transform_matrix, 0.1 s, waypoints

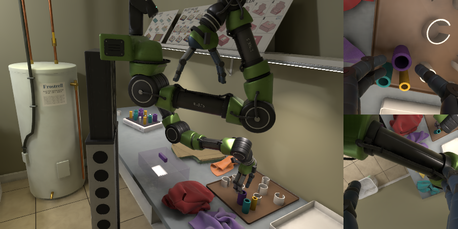R 233 -344 1479, 0 0 -100, 100 0 0, 126, tips 0 -75 146, 12 74 147, -12 74 147. L 536 -193 944, 0 0 -100, 88 48 0, 45, tips 0 32 145, 12 -30 147, -12 -31 147. Base. Camera 37 -1031 1590, 15 94 -32, 99 -15 5
right matrix: 0.000 1.000 -0.004 0.233 1.000 0.000 0.001 -0.344 0.001 -0.004 -1.000 1.479; gripper: 0.126; thumb: 0.000 -0.075 0.146; index: 0.012 0.074 0.147; middle: -0.012 0.074 0.147
left matrix: -0.483 0.876 -0.003 0.536 0.876 0.483 0.003 -0.193 0.004 -0.001 -1.000 0.944; gripper: 0.045; thumb: 0.000 0.032 0.145; index: 0.012 -0.030 0.147; middle: -0.012 -0.031 0.147
base: 0.000 0.000 0.000

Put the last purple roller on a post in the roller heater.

right matrix: 0.000 1.000 -0.003 0.233 1.000 0.000 0.000 -0.344 0.000 -0.003 -1.000 1.479
left matrix: -0.485 0.875 -0.003 0.537 0.875 0.485 0.003 -0.192 0.004 -0.001 -1.000 0.941; index: 0.012 -0.030 0.146; middle: -0.012 -0.031 0.146
